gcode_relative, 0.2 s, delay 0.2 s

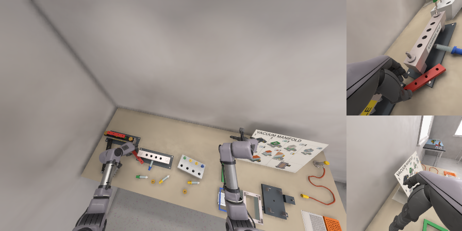R 429 -412 291, 52 -2 -86, -12 -99 -5, 96, tips 15 -12 123, 26 105 124, 5 106 125, -16 106 122, -40 102 103. L 397 307 47, 0 0 -100, -70 72 0, 31, tips 15 -24 124, 23 -71 125, 5 -70 125, -11 -41 66, -27 -37 59. Base. Head 0 62. Camera 224 0 968, 47 0 -88, 0 -100 0

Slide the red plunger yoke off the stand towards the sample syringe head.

T2 G91 G1 X-0.2 Y-0.3 Z-4.0 A0.0 B0.0 C0.0 S33.3
